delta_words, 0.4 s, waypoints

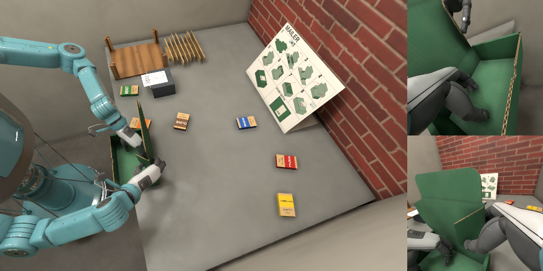R -158 694 285, -20 68 71, 92 -10 37, 31, tips 14 22 124, 21 68 125, 4 69 125. L -247 819 381, -6 99 -16, -92 1 39, 56, tips 15 -11 124, 21 -81 125, 4 -83 124. Base. Camera 1617, 4 87 50, 100 -5 0

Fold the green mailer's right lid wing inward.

R right 3 down 1 away 8 tipnear 1 cw 2 tipleft 1 close 10t501507499i500496499m500497499 L left 4 down 12 away 2 tipleft 1 close 2t500499500i500500500m499501501 B500500500
